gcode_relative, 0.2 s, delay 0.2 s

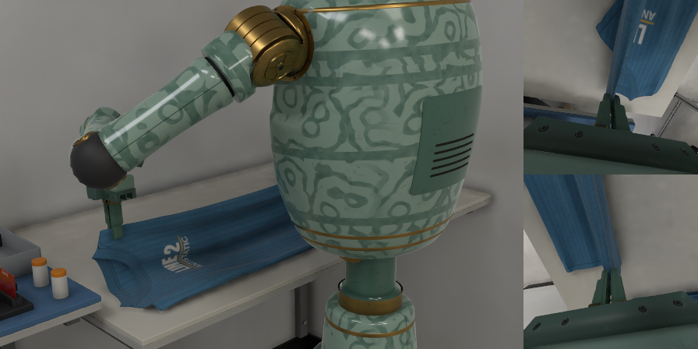R 410 -305 122, -7 0 -100, 100 0 -7, 4. L 409 311 121, -8 1 -100, -100 0 8, 4. Base. Camera -793 1041 614, 70 -66 -27, -69 -72 -2

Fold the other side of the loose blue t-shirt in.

T1 G91 G1 X11.1 Y-0.4 Z-12.5 A0.3 B0.7 C0.0 S5.4
T2 G91 G1 X11.6 Y-0.2 Z-12.1 A-0.1 B0.9 C0.0 S0.0
